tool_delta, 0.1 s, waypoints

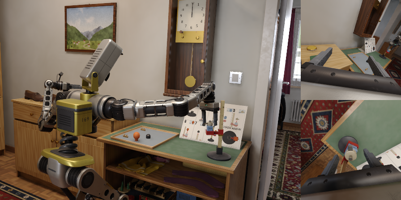R 361 365 1509, 11 99 -1, -55 7 83, 76. L -504 244 1931, 93 7 36, 36 -4 -93, 110. Base. Camera 570, 1 16 99, 100 -4 0

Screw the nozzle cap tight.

R500501500501500496501 L500500500 B500500500
